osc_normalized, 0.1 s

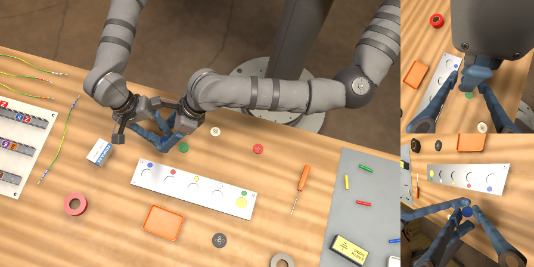R 678 -105 83, -8 51 -86, 52 -71 -47, 28. L 674 -101 85, 39 -31 -87, -85 -49 -20, 50. Camera 945 208 1147, -29 -21 -93, -55 83 -1

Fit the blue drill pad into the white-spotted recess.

[0.000, 0.000, 0.000, 0.000, 0.000, 0.000, 0.59, 0.000, 0.000, 0.000, 0.000, 0.000, 0.000, 0.20]
